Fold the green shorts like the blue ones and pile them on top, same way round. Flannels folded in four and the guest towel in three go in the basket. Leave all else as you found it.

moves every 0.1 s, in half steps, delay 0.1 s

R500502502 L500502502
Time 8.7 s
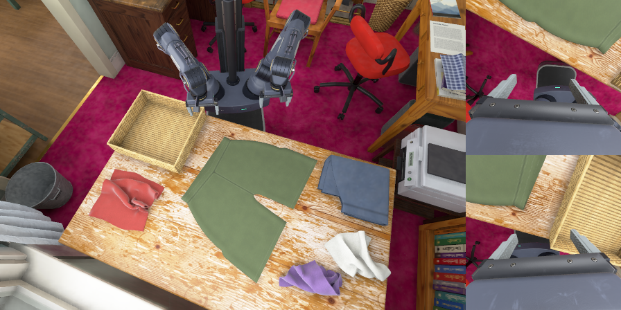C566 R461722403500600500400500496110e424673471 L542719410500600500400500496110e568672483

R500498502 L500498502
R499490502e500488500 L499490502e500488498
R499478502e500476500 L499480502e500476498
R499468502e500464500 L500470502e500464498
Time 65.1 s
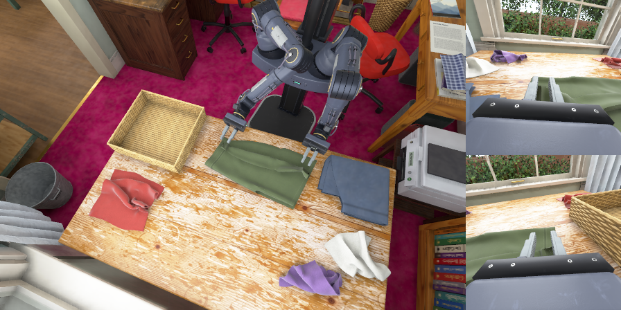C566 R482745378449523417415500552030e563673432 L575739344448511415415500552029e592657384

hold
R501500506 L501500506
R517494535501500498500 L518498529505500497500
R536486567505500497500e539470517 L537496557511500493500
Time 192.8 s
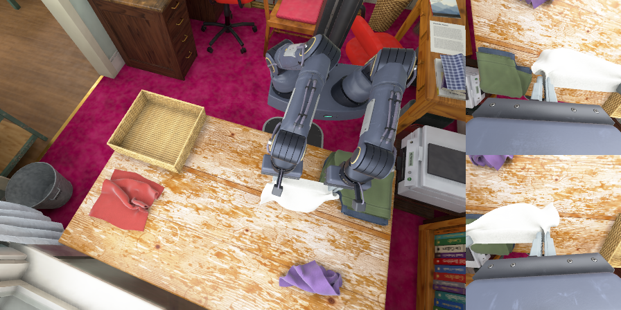C566 R527680310503600499402503521004e556622384 L570682301496600501402496521004e605624373

B476445473
B478449474
B481456478
B485465483
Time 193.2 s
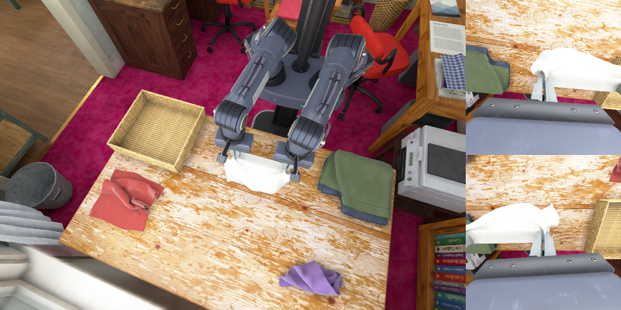C566 R495680332503600499404504529004e530622403 L537681320497600501404497529004e578624388

B489474487
B494484492
hold
hold
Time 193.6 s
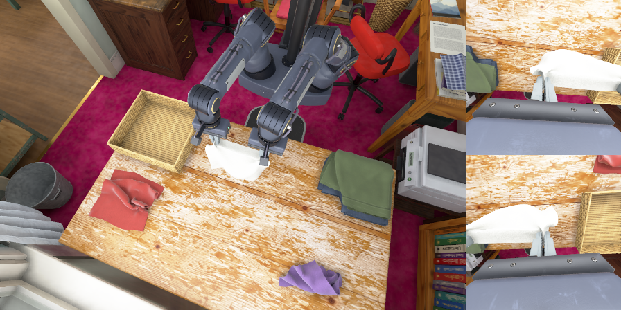C566 R479680344503600499406504533004e517623413 L521681330497600501406497533004e565624396

hold
hold
R498500507500502500500
hold
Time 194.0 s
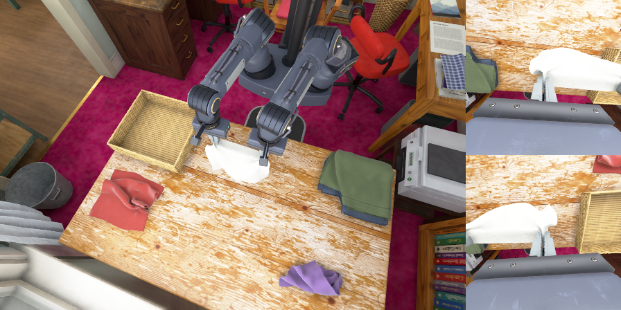C566 R480680344503600499406503533004e517622413 L522682330497600502406496533004e565624396

hold
R502502501500500500500
hold
R501500504
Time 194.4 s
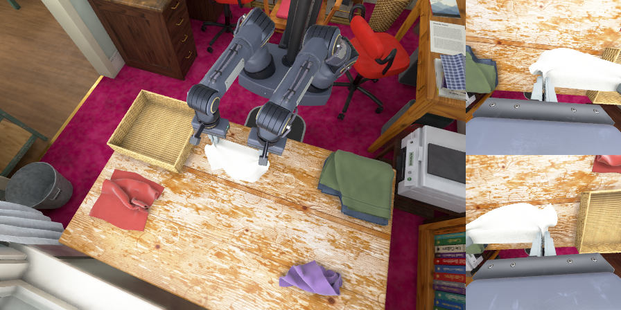C566 R480680344503600499406503533004e517622413 L521682330497600501406496533004e565624396

hold
hold
hold
hold
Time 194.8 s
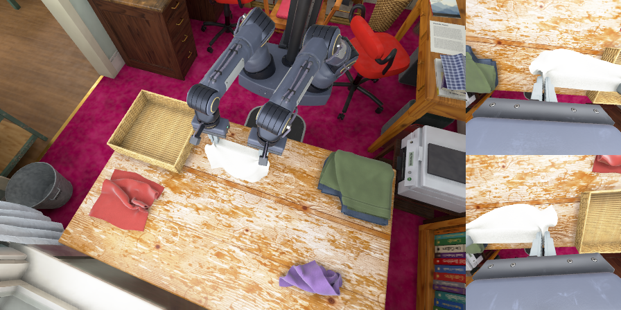C566 R480680344503600499406503533004e517622413 L521682330497600501406496533004e565624396

hold
hold
hold
hold
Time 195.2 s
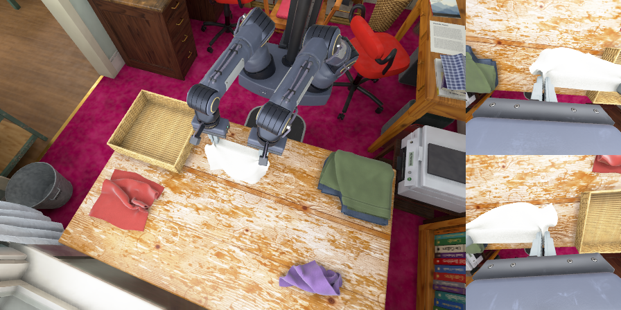C566 R480680344503600499406503533004e517622413 L521682330497600502406496533004e565624396

hold
hold
hold
hold
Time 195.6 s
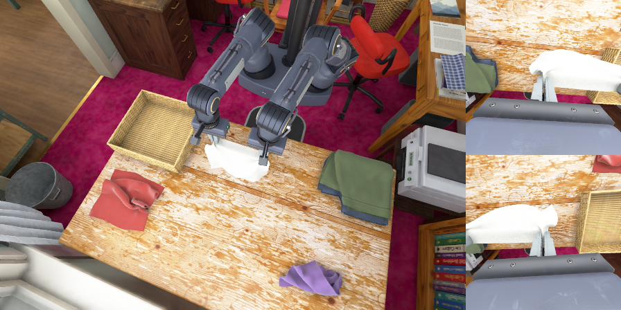C566 R480680344503600499406503533004e517622413 L521682330497600502406496533004e565624396

hold
hold
hold
hold
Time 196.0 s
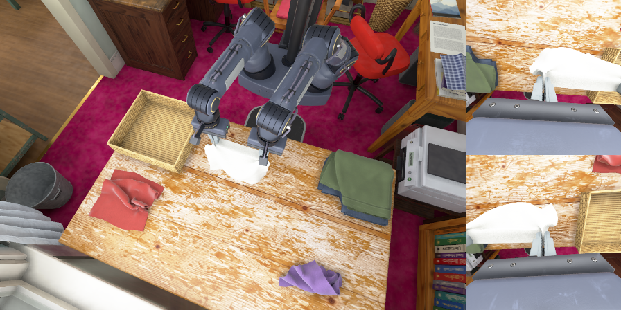C566 R480680344503600499406503533004e517622413 L521682330497600502406496533004e565624396

hold
hold
hold
hold
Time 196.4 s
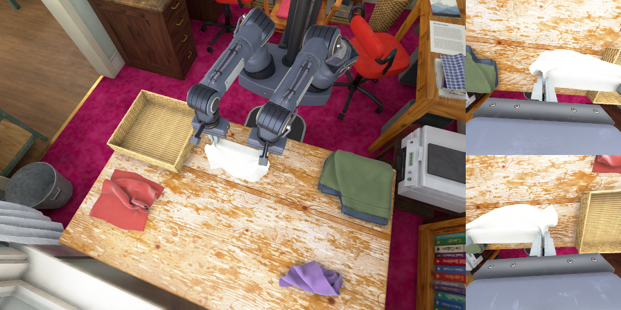C566 R480680344503600499406503533004e517622413 L521682330497600502406496533004e565624396

hold
hold
hold
hold
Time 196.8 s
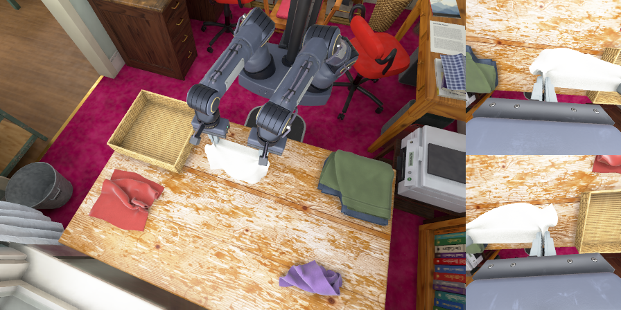C566 R480680344503600499406503533004e517622413 L521682330497600502406496533004e565624396

hold
hold
hold
hold
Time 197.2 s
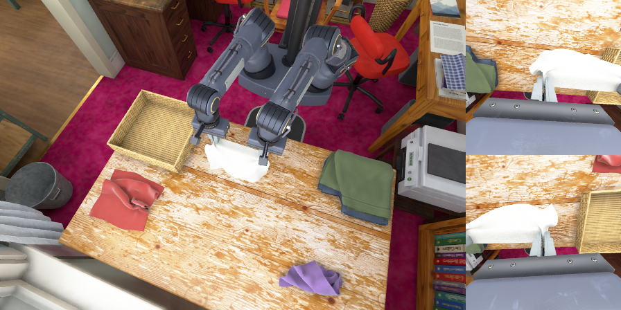C566 R480680344503600499406503533004e517622413 L521682330497600502406496533004e565624396

hold
hold
hold
hold
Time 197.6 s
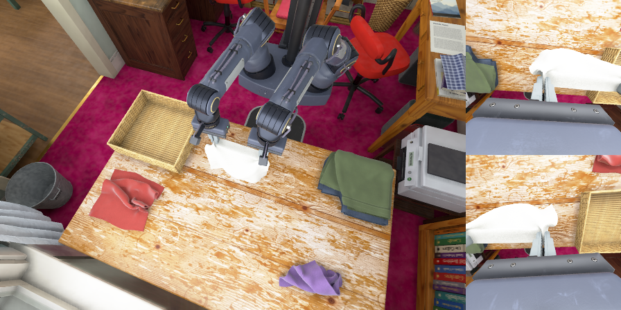C566 R480680344503600499406503533004e517622413 L521682330497600502406496533004e565624396

hold
hold
hold
hold
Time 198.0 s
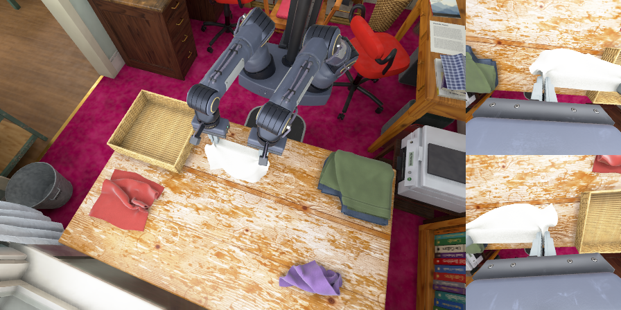C566 R480680344503600499406503533004e517622413 L521682330497600502406496533004e565624396

hold
R524510531 L524508531
R548520560 L548516558
R560520574 L560518574
